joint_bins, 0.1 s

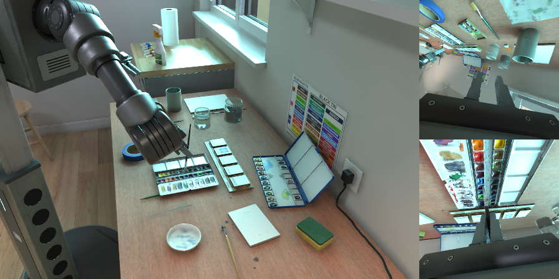R joints -21 57 -44 128 44 -66 51, 311 -419 109, 52 -26 -82, 45 90 0, 6. L joints 41 26 -34 72 -70 6 29, 581 103 222, 12 -87 -47, 98 18 -9, 26. Torso joints 852. Base. Camera -455 -1044 786, 70 48 -53, 57 -82 0

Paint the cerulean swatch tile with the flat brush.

128 128 128 128 130 128 127 0 128 128 128 128 128 128 128 61 127 128 128 128
